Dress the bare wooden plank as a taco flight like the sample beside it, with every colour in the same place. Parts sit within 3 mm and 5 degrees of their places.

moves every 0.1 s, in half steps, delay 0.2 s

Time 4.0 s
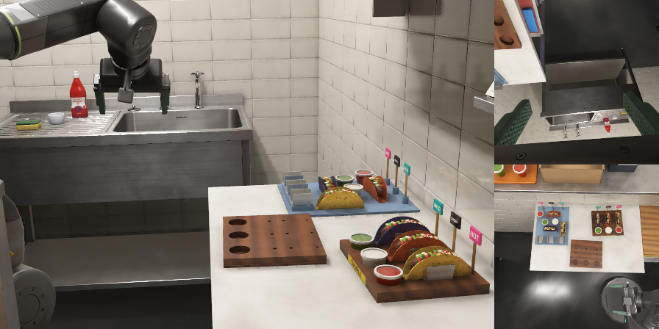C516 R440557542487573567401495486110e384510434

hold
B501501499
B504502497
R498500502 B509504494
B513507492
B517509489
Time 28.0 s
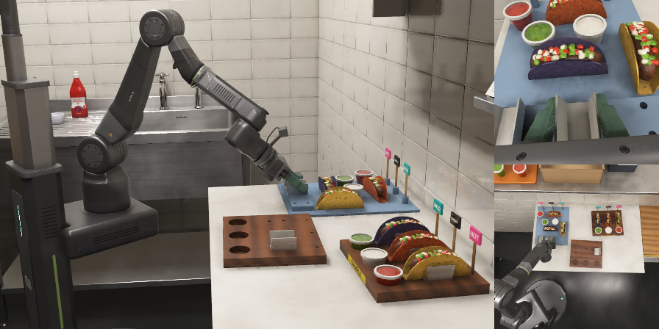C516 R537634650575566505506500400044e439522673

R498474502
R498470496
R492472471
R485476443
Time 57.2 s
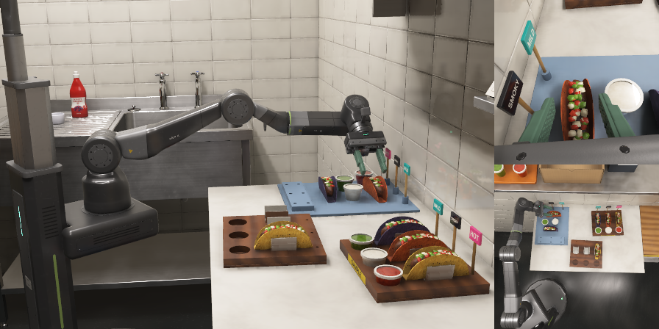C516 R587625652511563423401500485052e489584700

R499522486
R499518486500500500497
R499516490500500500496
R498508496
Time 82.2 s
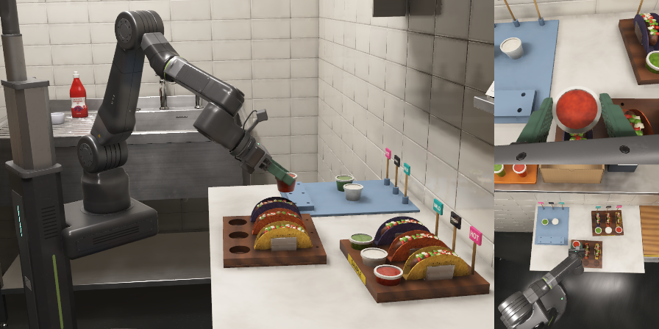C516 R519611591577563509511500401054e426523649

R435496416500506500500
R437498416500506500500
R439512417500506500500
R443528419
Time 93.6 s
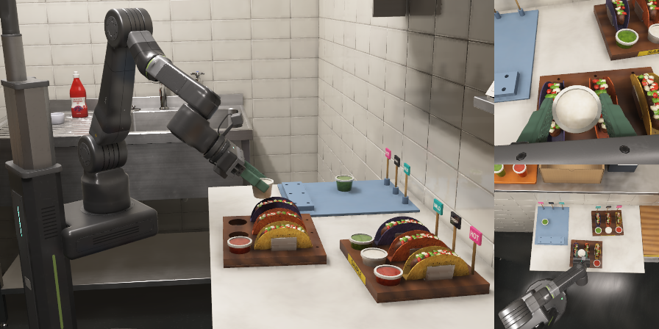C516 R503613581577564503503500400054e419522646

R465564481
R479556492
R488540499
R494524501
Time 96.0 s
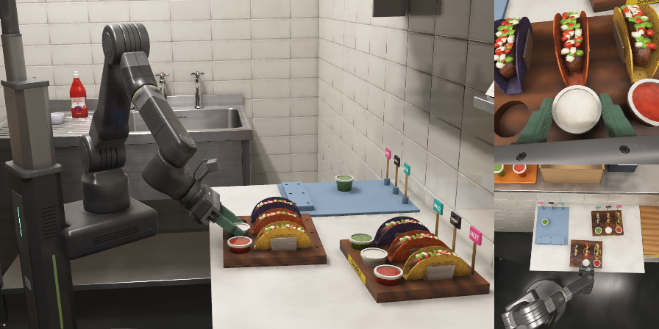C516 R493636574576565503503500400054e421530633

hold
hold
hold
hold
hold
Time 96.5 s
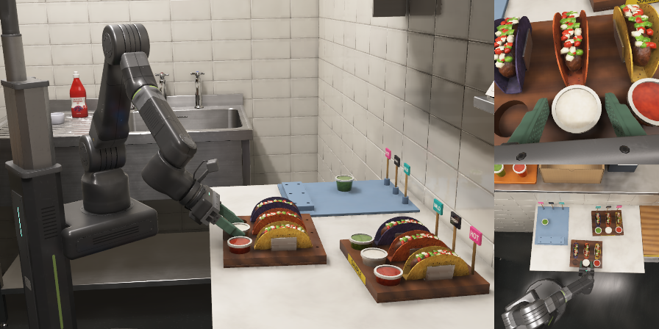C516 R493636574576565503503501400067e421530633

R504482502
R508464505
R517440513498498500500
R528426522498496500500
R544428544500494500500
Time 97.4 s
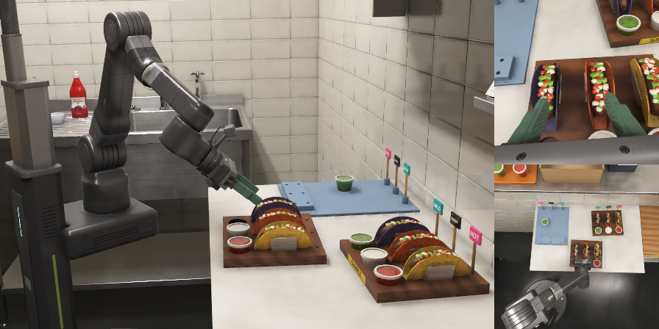C516 R506617587576565506508500400067e421522648

R565510586500492500500
R565512586500494500500
R563514586500494500500
R563514588500492500500
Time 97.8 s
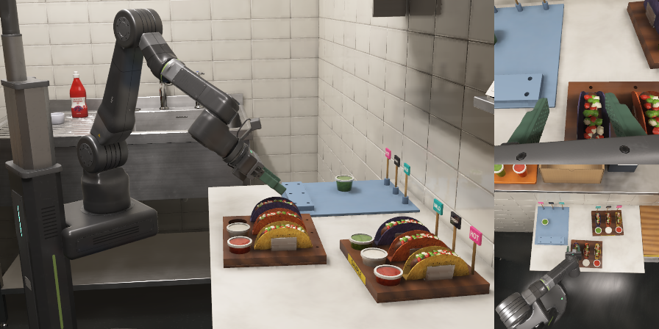C516 R521619606575565510513500401067e428521655

R563514586500492498500
R563512586500494498500
R563512586500494500500
R563512586500492500500
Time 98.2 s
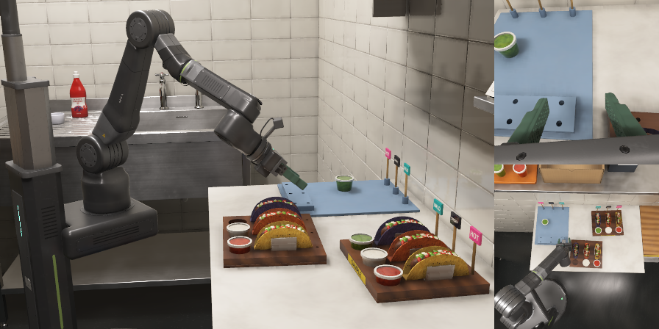C516 R535622625575565514518500402067e435523661

R563514586500492500500
R565512586500494500500
R563512586500494500500
R559510581500494498500
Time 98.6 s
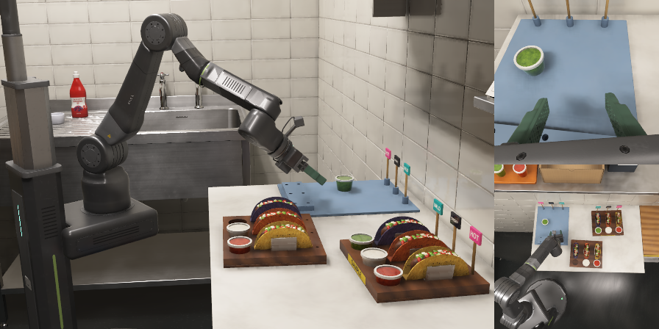C516 R550626643573566518524500403067e444526668

R556512575500494500500
R549508564500494500500
R536506553
R523502536500498498500
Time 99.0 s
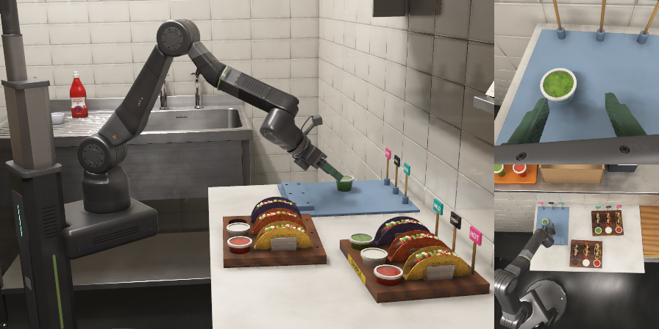C516 R563628660572566521528500404067e452530675

R514502521
R505500508
R500498504
hold
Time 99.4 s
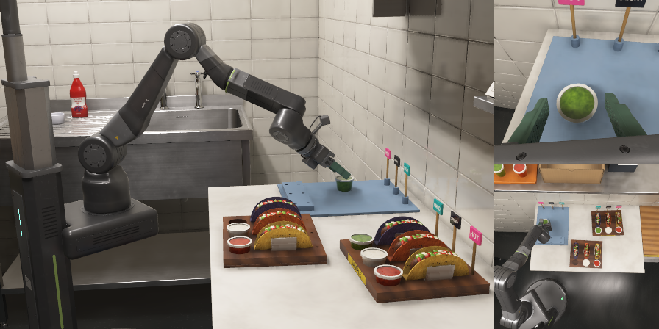C516 R567629665572565522529500404067e455532677

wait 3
R496496498
R494496497
hold
R496498500
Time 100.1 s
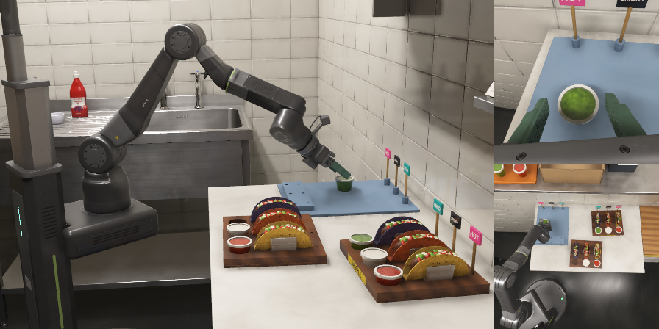C516 R567629665573565522529500404067e454532677

hold
hold
R504508502
R510516503
R514522505
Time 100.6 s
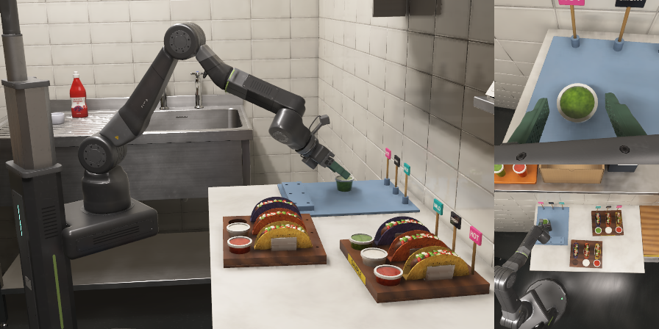C516 R567630665573565522529500404067e455532677

R514522505500500500497
R510516505
R504510502
R500504502500500500496
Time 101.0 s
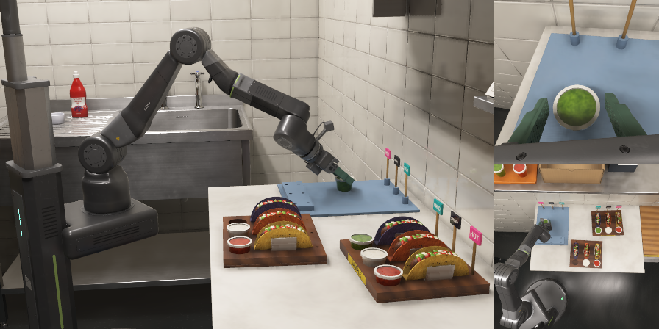C516 R570635666572565522529500404067e459536677

hold
R498496500500500500497
R498496500
R498496500500500500497
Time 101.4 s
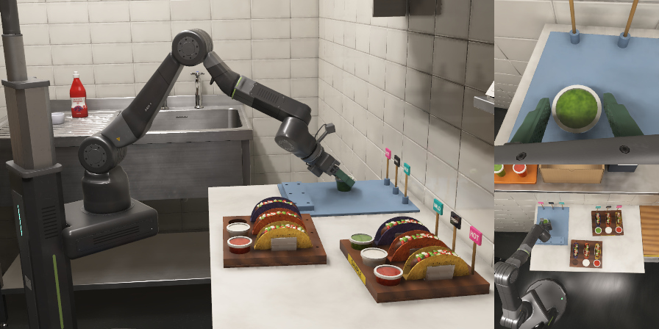C516 R570636666572566522529500404060e459536677

hold
R498498500500500500497
hold
R498498500500500500497
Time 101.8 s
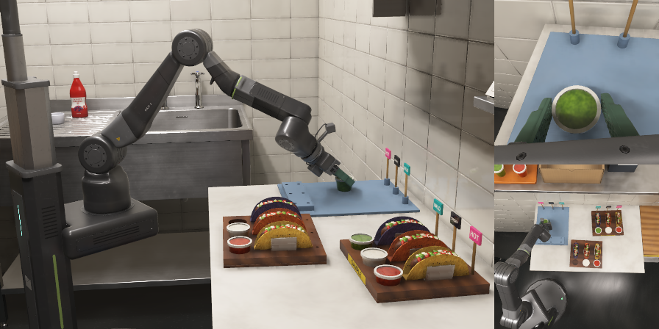C516 R570635666572566522529500404054e459536677

R496496500
R490484495
R481472488500500498496
R460464471500500498508
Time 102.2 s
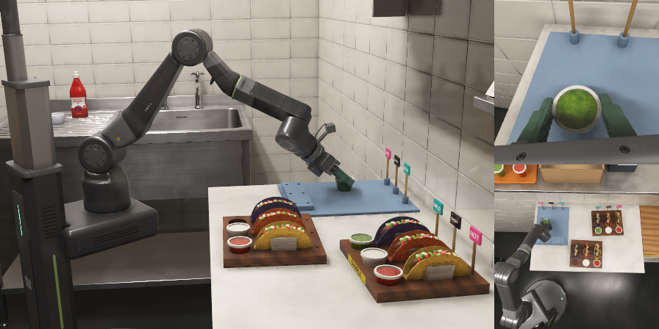C516 R570634666572566522529500404054e459536677

R440464451
R425466437
R419474435
R417480433
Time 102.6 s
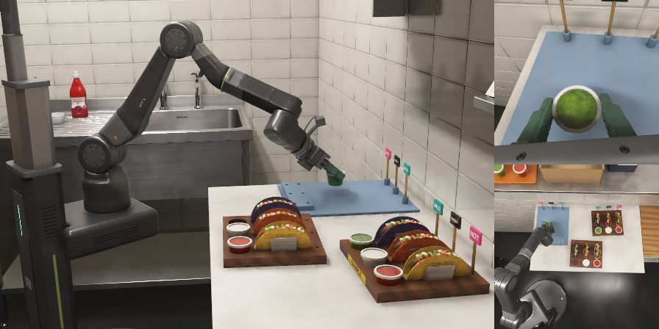C516 R558627656573565522529500404054e449529673

R417482433
R417482433
R417482433
R417484433
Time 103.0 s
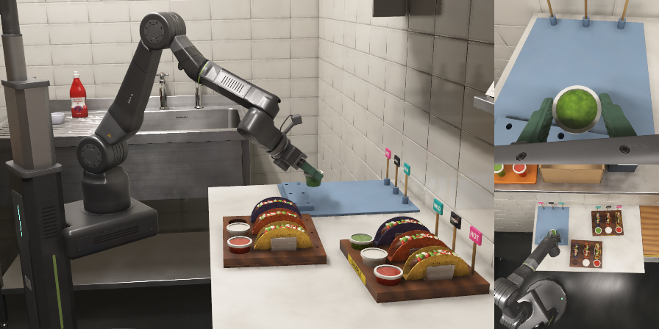C516 R540623641573565522529500404054e438523666

R417484433
R419484433
R419482435
R419484435
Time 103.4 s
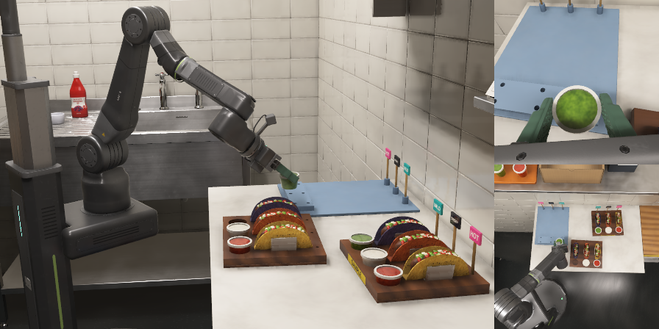C516 R522620626573565522529500404054e427519661

R417484433
R418492431
R422502431
R433522436
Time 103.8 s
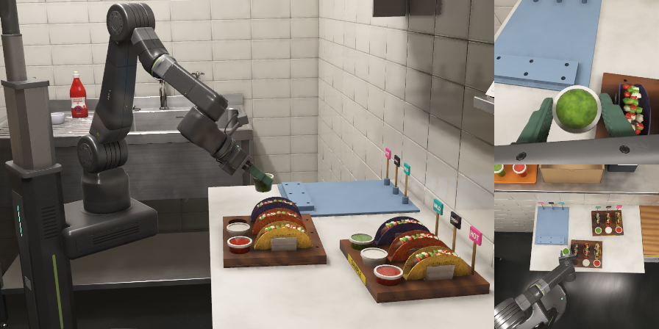C516 R504617611573565522529500404054e419518656

R445540443
R466550457
R482550472
R495540488
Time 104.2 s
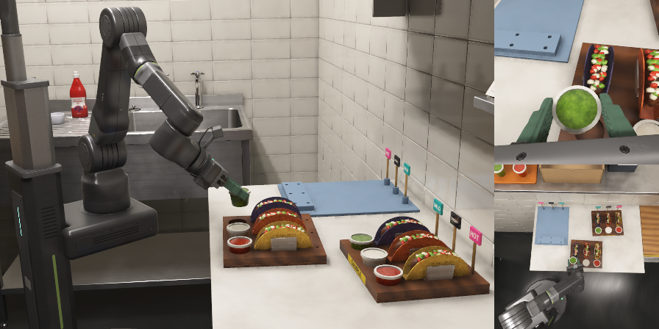C516 R492625598573565522529501404054e418521646

R500526496
R500512500
hold
hold
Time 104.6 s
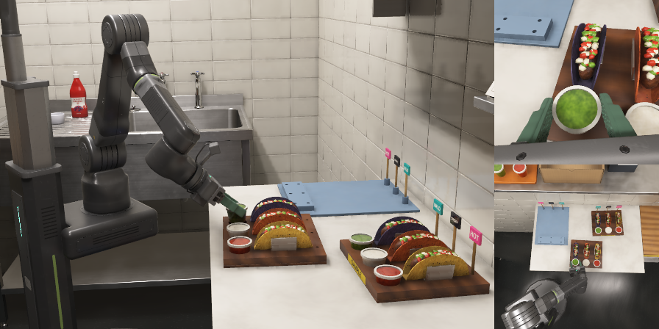C516 R492631596573565522529500404054e420524641

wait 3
R504500504
hold
hold
R500498502
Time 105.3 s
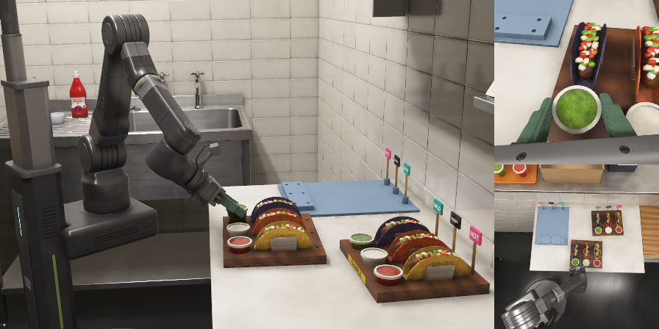C516 R492631596573565522529500404054e420525641

hold
R500500502
R500508502
R500518504498500502500
R500520504
R500516502
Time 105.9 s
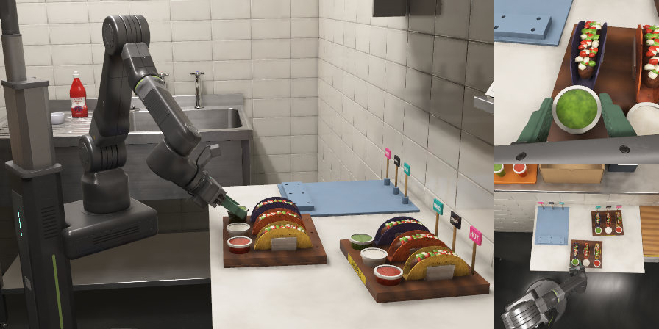C516 R492633596572566522529500404054e421525640

R498510502
hold
hold
hold
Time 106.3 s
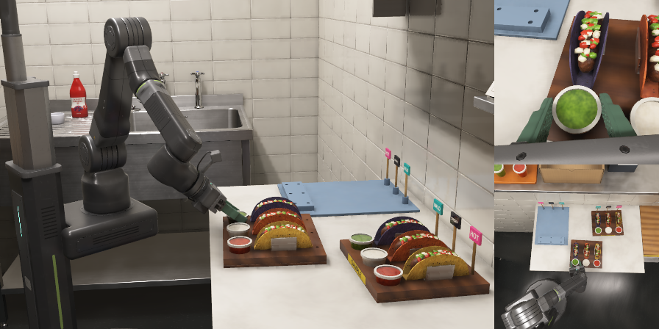C516 R492636596572566522529500404054e421526639

R500500502500500500513
hold
hold
hold
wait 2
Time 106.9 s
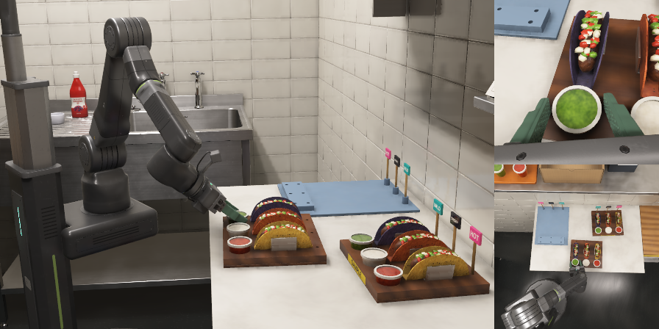C516 R492636596572566522529500404067e421526639

R502482502
R505462506
R519442518500500500500
R536430529500502500497
R557438543500504498500
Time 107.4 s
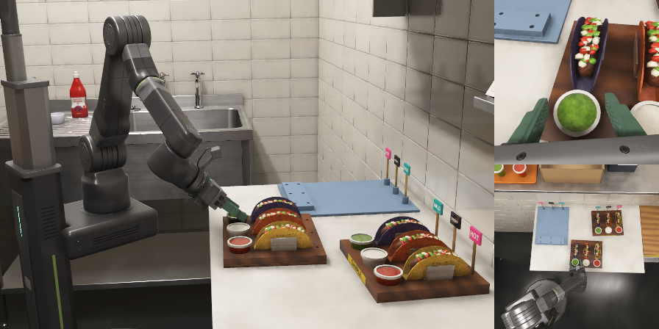C516 R493631597572566522529500404067e420523644

R573456556500506498500
R583476563500506498497
R585488565500506498500
R585496565500504498497
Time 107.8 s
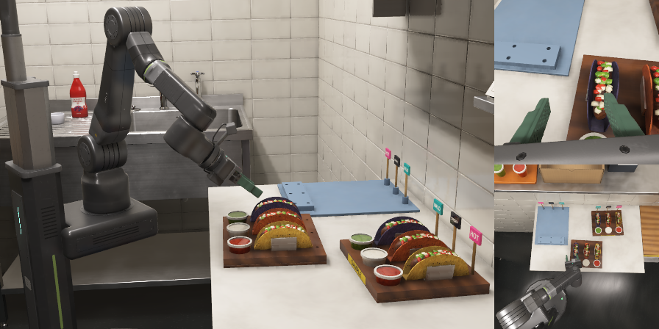C516 R506619607573565519525500403061e422519654

R585498565500504498500
R585498565500506496497
R585498567500506496500
R583498565500506498500
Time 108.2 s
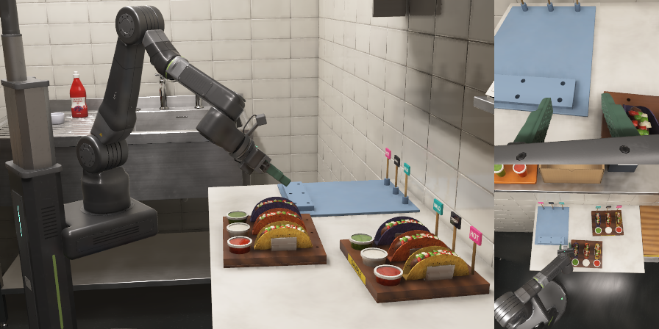C516 R526618621575565517522500402055e429520661

R583498565500506498500
R585498565500506498500
R585498565500506498500
R583498565500504498500
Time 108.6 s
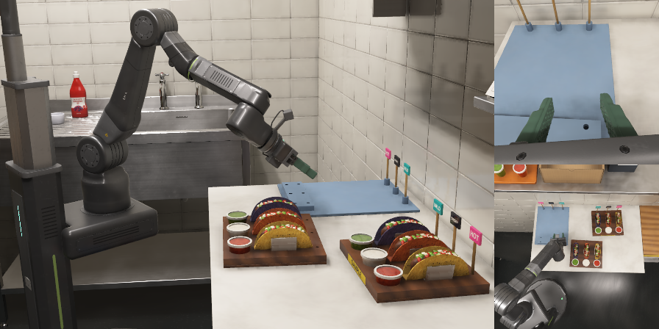C516 R545618635576563513517500401055e439523668

R583496565500504496500
R583496565500506496500
R583496565500506498500
R583498565500506498500
